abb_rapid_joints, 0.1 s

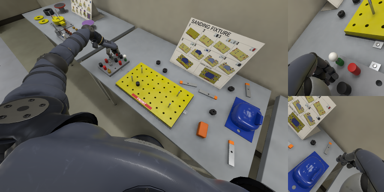R joints 82 111 -58 124 94 -73 21, 361 -469 318, 0 0 -100, 100 -8 0, 96, tips 15 -12 123, 21 106 124, 4 106 125, -13 107 122, -28 104 102. L joints 60 52 -55 47 104 -69 -68, 618 454 60, 0 -1 -100, -64 77 0, 20, tips 15 -22 124, 15 -71 125, 6 -43 74, -10 -40 66, -21 -39 60. Torso joints 737. Base. Head 21 61. Camera 112 23 580, 45 17 -88, 36 -93 0
T_ROB_R: MoveAbsJ [81.7,111.4,-58.2,124.1,93.7,-73.0,20.7], vmax, fine, tool0;
T_ROB_R: g_MoveTo 96.0;
T_ROB_R: Set_thumb [15.0,-12.1,123.1];
T_ROB_R: Set_index [21.1,105.7,124.2];
T_ROB_R: Set_middle [4.0,106.4,125.3];
T_ROB_R: Set_ring [-12.5,106.8,121.6];
T_ROB_R: Set_little [-28.2,104.4,102.2];
T_ROB_L: MoveAbsJ [59.6,52.2,-54.7,47.4,104.2,-68.6,-67.7], vmax, fine, tool0;
T_ROB_L: g_MoveTo 20.4;
T_ROB_L: Set_thumb [14.8,-22.0,124.3];
T_ROB_L: Set_index [15.3,-71.3,125.4];
T_ROB_L: Set_middle [6.1,-43.4,74.0];
T_ROB_L: Set_ring [-9.7,-40.4,66.1];
T_ROB_L: Set_little [-21.4,-38.7,59.7];
Set_torso [736.6];
Set_base [0.0,0.0,0.0];
Set_head [20.9,61.2];

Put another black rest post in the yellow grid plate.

T_ROB_R: MoveAbsJ [81.6,111.3,-58.2,124.0,93.7,-73.1,20.7], vmax, fine, tool0;
T_ROB_R: Set_thumb [14.9,-12.0,123.1];
T_ROB_R: Set_index [21.1,105.6,124.3];
T_ROB_R: Set_middle [3.9,106.3,125.3];
T_ROB_R: Set_ring [-12.6,106.7,121.6];
T_ROB_R: Set_little [-28.2,104.3,102.2];
T_ROB_L: MoveAbsJ [59.5,52.2,-54.8,47.7,103.9,-68.2,-67.5], vmax, fine, tool0;
T_ROB_L: g_MoveTo 20.3;
T_ROB_L: Set_thumb [14.9,-21.6,124.4];
T_ROB_L: Set_index [15.1,-70.4,125.4];
T_ROB_L: Set_middle [6.5,-43.7,74.3];
T_ROB_L: Set_ring [-9.8,-40.5,66.2];
T_ROB_L: Set_little [-21.2,-38.7,59.7];
